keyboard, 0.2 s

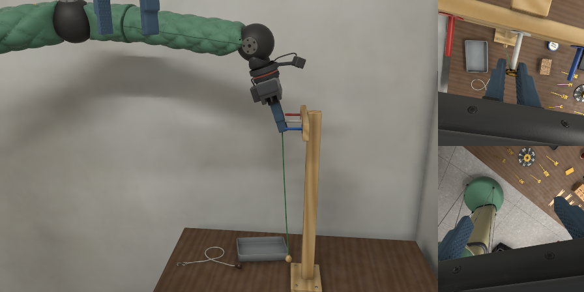R -128 6 576, 0 100 0, 67 0 -74, 110. L 148 255 951, 31 95 -5, -16 0 -99, 15. Camera 693, -1 30 95, 100 3 0

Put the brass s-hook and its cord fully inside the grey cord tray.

L> a15 r9 w5 x3
